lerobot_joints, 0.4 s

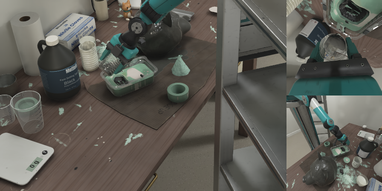R joints -47 95 45 -18 5 -80, 631 441 131, 14 60 -79, -69 -52 -51, 61. Torso joints 920. Camera -781 603 1098, 77 -14 -62, -24 -97 -8
{"j1.pos": -46.6, "j2.pos": 95.1, "j3.pos": 45.4, "j4.pos": -17.9, "j5.pos": 5.4, "j6.pos": -79.6, "grip.pos": 65, "t1.pos": 920.3}

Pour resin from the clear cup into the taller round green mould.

{"j1.pos": -46.6, "j2.pos": 95.0, "j3.pos": 45.4, "j4.pos": -17.9, "j5.pos": 5.5, "j6.pos": -79.6, "grip.pos": 62, "t1.pos": 920.3}
